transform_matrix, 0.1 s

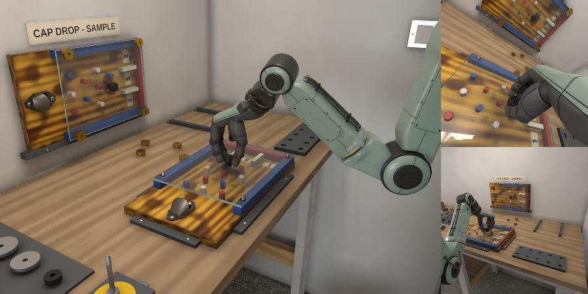R 350 385 66, 0 2 -100, 91 42 1, 23, tips 19 33 148, 31 75 150, 8 75 150, -14 52 67. Base. Camera -454 684 455, 87 -30 -39, -33 -95 0
matrix: -0.422 0.906 0.001 0.350 0.906 0.422 0.022 0.385 0.019 0.010 -1.000 0.066; gripper: 0.023; thumb: 0.019 0.033 0.148; index: 0.031 0.075 0.150; middle: 0.008 0.075 0.150; ring: -0.014 0.052 0.067
base: 0.000 0.000 0.000

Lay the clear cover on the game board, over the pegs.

matrix: -0.422 0.906 0.002 0.350 0.906 0.422 0.021 0.385 0.019 0.010 -1.000 0.067; gripper: 0.027; thumb: 0.019 0.030 0.148; index: 0.031 0.078 0.150; middle: 0.008 0.079 0.150
